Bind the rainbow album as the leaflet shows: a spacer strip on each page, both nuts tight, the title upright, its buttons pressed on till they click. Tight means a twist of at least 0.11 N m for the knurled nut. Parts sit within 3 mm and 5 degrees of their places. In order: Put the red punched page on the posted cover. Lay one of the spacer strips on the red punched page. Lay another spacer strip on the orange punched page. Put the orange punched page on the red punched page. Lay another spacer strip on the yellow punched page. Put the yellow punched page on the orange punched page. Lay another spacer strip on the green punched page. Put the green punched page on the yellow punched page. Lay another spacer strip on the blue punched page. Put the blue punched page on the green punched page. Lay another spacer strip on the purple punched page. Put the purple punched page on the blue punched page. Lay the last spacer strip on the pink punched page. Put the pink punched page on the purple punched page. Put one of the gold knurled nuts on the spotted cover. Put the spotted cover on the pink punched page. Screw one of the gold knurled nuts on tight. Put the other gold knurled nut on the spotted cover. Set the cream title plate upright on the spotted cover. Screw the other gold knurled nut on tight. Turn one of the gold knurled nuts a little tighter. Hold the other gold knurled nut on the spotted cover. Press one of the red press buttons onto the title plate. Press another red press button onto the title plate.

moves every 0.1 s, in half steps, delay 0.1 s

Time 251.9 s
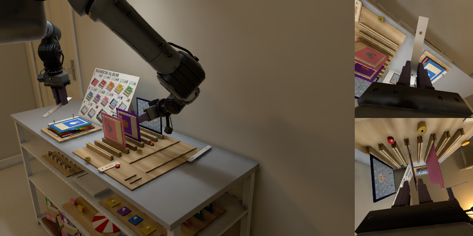C520 R461603531437548560431501427023e502534423 L376588540506599510407501537019e305495541

hold
R493506509
R483514517
R476518524
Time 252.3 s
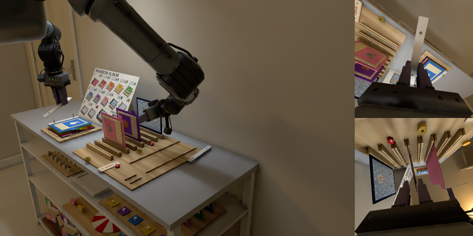C520 R459604533436548560431501427023e500536425 L376588540505599510407501536019e305495541

R474520526
R476520524
R478518522500498500500
R485514515
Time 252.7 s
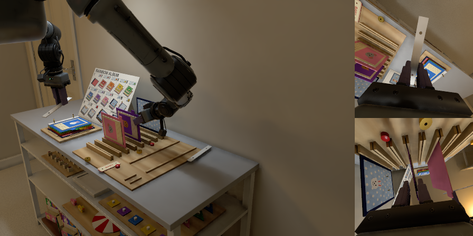C520 R453609538436548560432501427023e496538432 L376588540505599511407501536019e305495541

R493506511
R496504504
hold
hold
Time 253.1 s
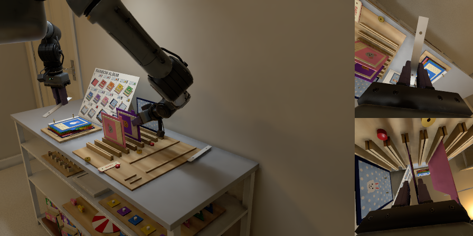C520 R452610540436548560432501427023e495539434 L376588540506599510407501537019e305495541

R500500500500500498477
hold
hold
hold
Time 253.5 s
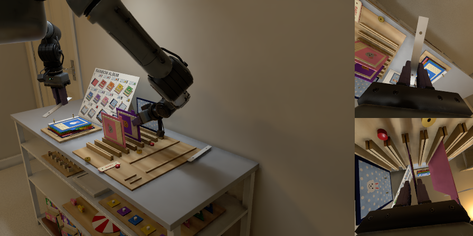C520 R452610540436549560432501427007e495539434 L376588540506599510407501536019e305495541

hold
R502500500
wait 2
R502486500
R502474502
